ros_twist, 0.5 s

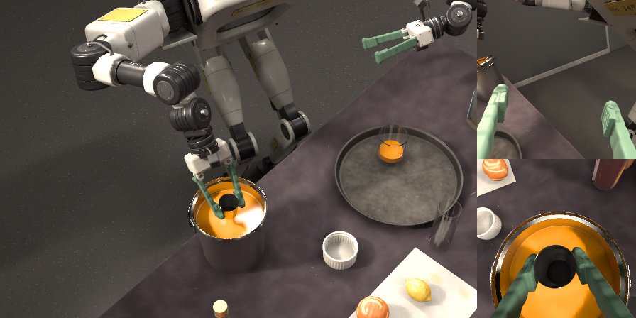R 761 -387 203, 54 8 -84, 13 -99 -1, 41. L 455 200 204, -20 -96 -19, -86 26 -43, 124. Camera 1684 -681 1585, -59 21 -78, 42 91 -7

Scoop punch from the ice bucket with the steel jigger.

right_twist: {linear: {x: -0.008, y: 0.000, z: -0.147}, angular: {x: -0.06, y: 0.33, z: 0.00}}
right_gripper: {position: 0.036}
left_twist: {linear: {x: 0.000, y: 0.000, z: 0.000}, angular: {x: 0.00, y: 0.00, z: 0.00}}
left_gripper: {position: 0.124}
